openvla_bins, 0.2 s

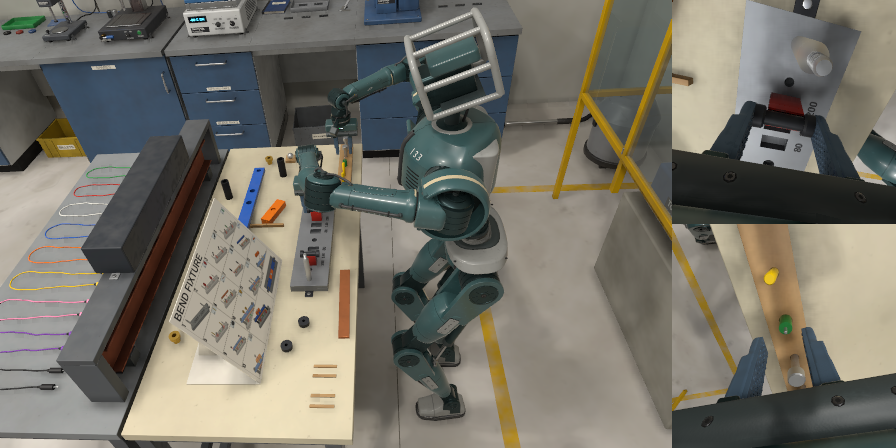R 30 -270 1790, 10 74 67, -99 3 11, 36. L -67 -51 1594, 9 74 67, 99 -3 -10, 55. Base. Camera 1099, -9 -74 -67

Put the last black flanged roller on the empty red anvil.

128 132 133 128 128 128 83 128 128 129 128 128 128 163 128 128 128
